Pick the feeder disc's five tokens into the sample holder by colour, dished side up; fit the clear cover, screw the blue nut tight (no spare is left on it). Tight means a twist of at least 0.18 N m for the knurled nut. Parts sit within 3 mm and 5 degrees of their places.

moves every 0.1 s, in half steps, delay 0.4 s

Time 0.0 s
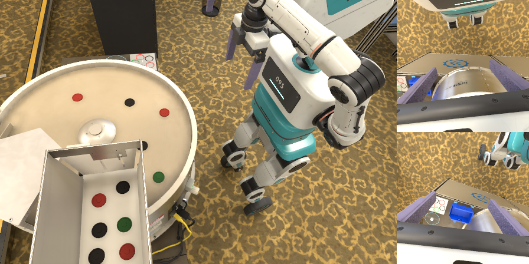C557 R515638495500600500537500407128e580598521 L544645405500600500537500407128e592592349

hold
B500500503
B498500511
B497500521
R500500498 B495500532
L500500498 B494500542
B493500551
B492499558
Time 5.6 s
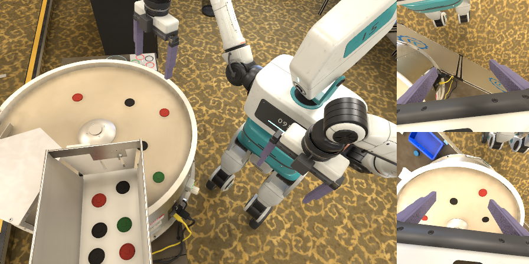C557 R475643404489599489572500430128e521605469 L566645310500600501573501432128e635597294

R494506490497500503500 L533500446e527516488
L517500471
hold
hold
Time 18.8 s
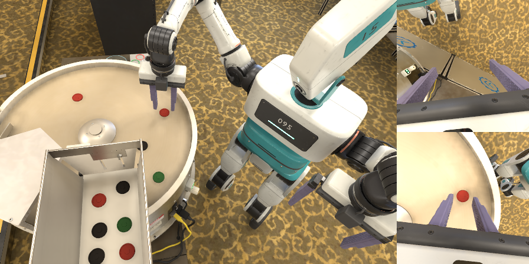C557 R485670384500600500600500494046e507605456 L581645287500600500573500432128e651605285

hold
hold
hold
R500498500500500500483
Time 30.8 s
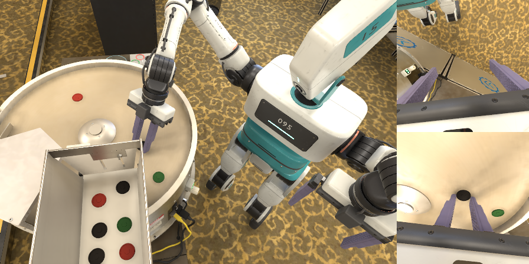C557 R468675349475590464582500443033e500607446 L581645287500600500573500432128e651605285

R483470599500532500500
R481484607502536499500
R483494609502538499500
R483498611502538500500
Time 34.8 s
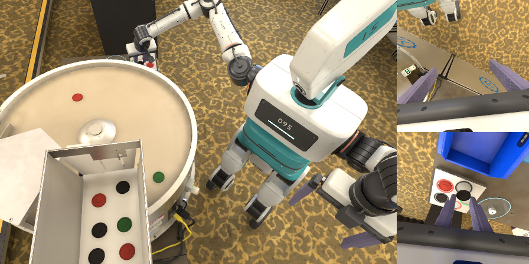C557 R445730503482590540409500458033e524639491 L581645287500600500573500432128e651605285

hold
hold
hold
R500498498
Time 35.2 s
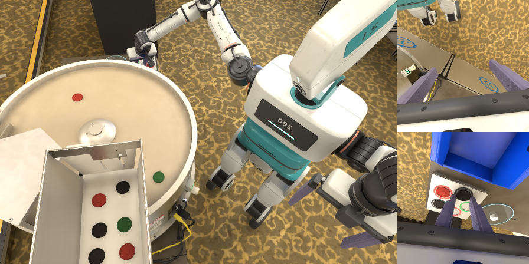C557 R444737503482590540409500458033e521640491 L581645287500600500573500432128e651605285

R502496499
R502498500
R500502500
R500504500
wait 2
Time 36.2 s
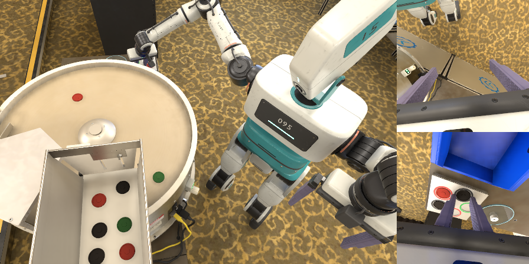C557 R445737503482590540409500458033e521640491 L581645287500600500573500432128e651605285

hold
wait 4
R498472500498498500500
R499440498498494500500
R496416489498486500500
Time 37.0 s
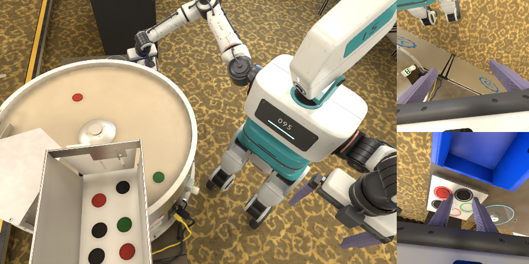C557 R445737503482590540409500458046e521640491 L581645287500600500573500432128e651605285

R489406475498478500500
R484404461498474500500
R482408453499472498500
R479410448499472498500
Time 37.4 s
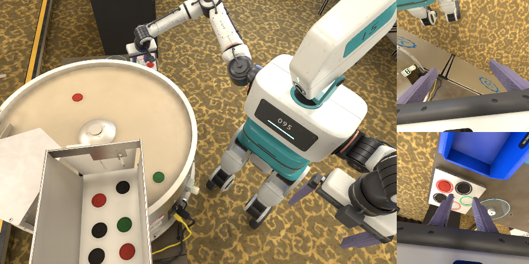C557 R444729502481590538411500455046e524638492 L581645287500600500573500432128e651605285

R478412446497472497500
R478414444497472497500
R477414441497472497500
R477414441499472498500
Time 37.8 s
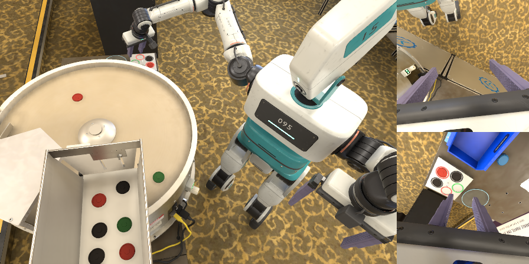C557 R441707493474591532422500438046e530634492 L581645287500600500573500432128e651605285

R477416441499474498500
R476420435499474498500
R473424430499472498500
R471432423499472498500
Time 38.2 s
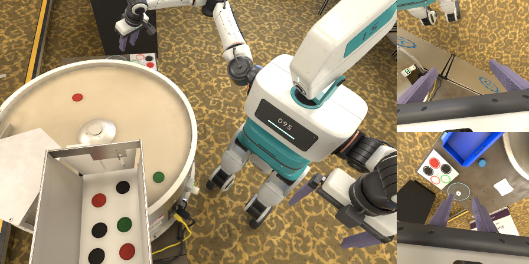C557 R436688481470592524437500422046e528632491 L581645287500600500573500432128e651605285

R468444417499472498500
R465460410499472498500
R463476403499472498500
R462490399499472498500e456476449
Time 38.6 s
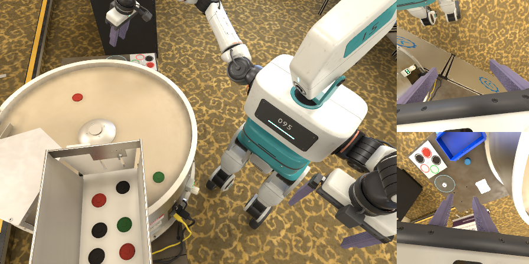C557 R431670466468593517455500411046e519630486 L581645287500600500573500432128e651605285

R462498399498474500500e464466444
R462498397498474500500
R460500396498472500500
R460502396498472500500
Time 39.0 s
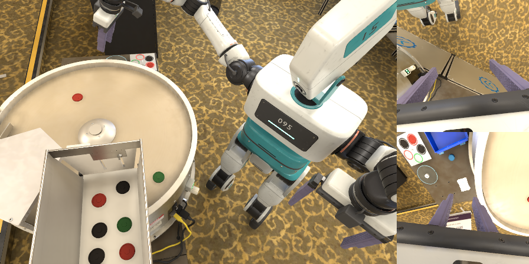C557 R424662446468594509475500403046e506628477 L581645287500600500573500432128e651605285

R460502396498472500500
R462508397498472500500
R463518401498474500500
R468526419500482500500
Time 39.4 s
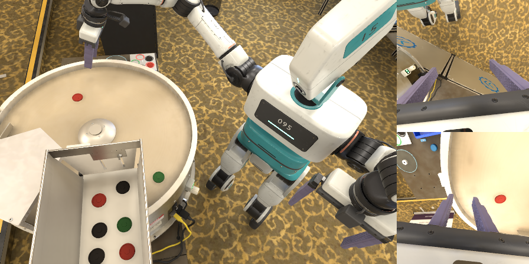C557 R416662423469595502495500400046e499621463 L581645287500600500573500432128e651605285

R475528439500490500500
R485518466
hold
hold
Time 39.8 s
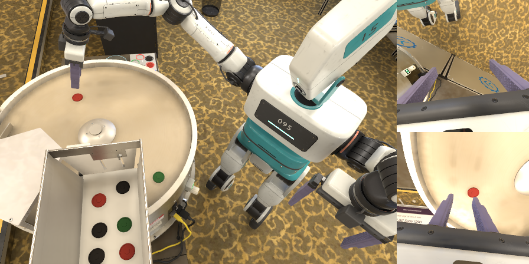C557 R409665401471596495515500401046e491617445 L581645287500600500573500432128e651605285

R500498502500500502500
hold
hold
R500524502
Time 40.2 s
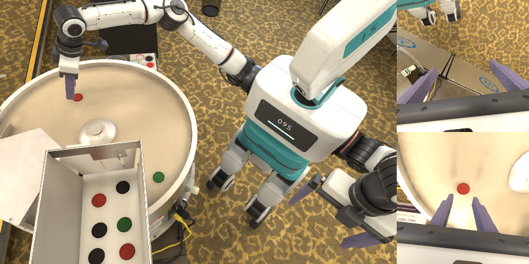C557 R407668395472596495518500402046e488618438 L581645287500600500573500432128e651605285

R500544502
R500540502
R500522500
R502510500
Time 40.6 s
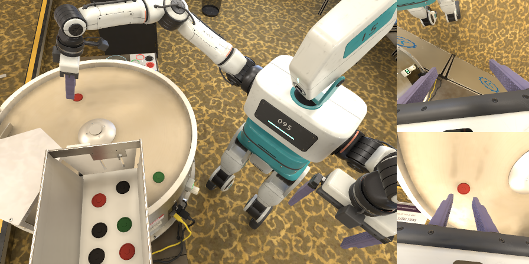C557 R406668395471595495518500402046e489618438 L581645287500600500573500432128e651605285

hold
hold
hold
R500500500500500500483
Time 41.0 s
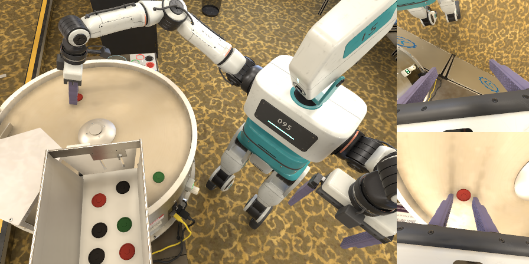C557 R407676396471596495518500402046e488620441 L581645287500600500573500432128e651605285

hold
hold
hold
hold
R500500500500500500495
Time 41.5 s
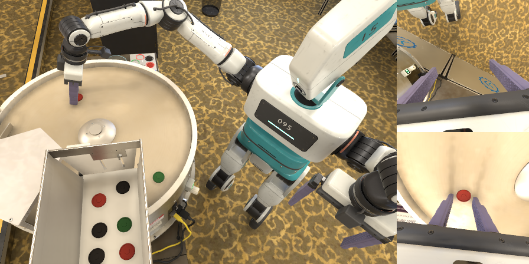C557 R407676396471596495518500402045e488620441 L581645287500600500573500432128e651605285

R501486504
R503462515500502500500
R510450537500510500500
R521454570500520500500
R525468594500526500500
R526482602500528498500e528502564
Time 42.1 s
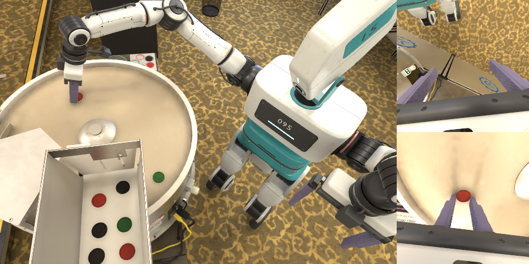C557 R407675396471596495518500402033e488620441 L581645287500600500573500432128e651605285

R528492603500528498500e529508562
R529496603502528499500
R529498605502530499500
R527498605500530498500
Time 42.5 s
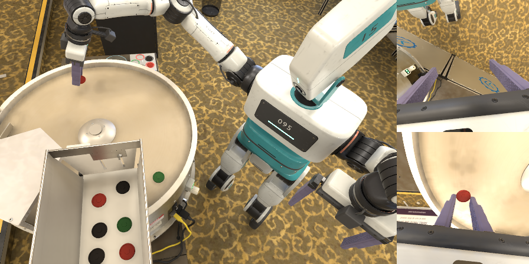C557 R410665410470595498505499400033e492618450 L581645287500600500573500432128e651605285

R527500605500528498500
R529502605502528499500
R529512603502530499500
R528526601502530499500e531526542
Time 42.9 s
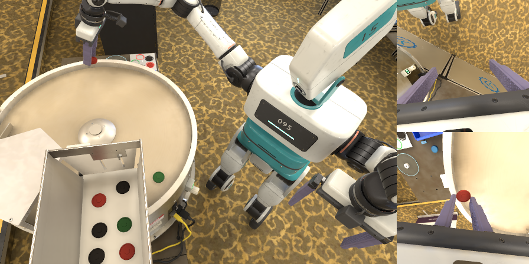C557 R416664432470595504484499401033e499622464 L581645287500600500573500432128e651605285

R527540597502530499500e536520539
R527548595502530499500e539516536
R525556588502528499500e538514531
R524562584502528499500e537508527
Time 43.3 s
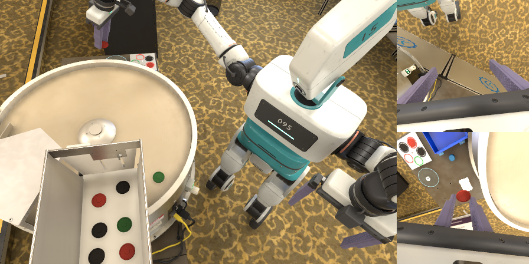C557 R422665455472596509463498407033e504630476 L581645287500600500573500432128e651605285

R523568577500528498500
R524570575500530500500
R522570575500530500500
R522570575500528500500
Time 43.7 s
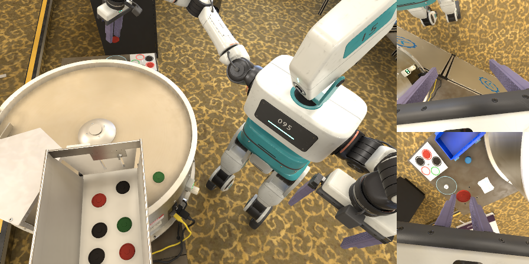C557 R427675475475596516444499417033e513634484 L581645287500600500573500432128e651605285

R522570575500528500500
R522572573500528500500
R522572573502528500500
R521572570502528500500
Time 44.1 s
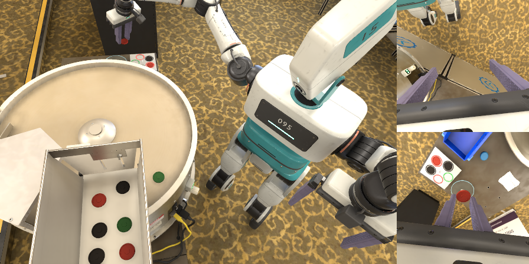C557 R432690492480596521427499432033e519636489 L581645287500600500573500432128e651605285

R519576568500526500500
R519580562500524498500
R514578546502518500500
R507570524502510500500
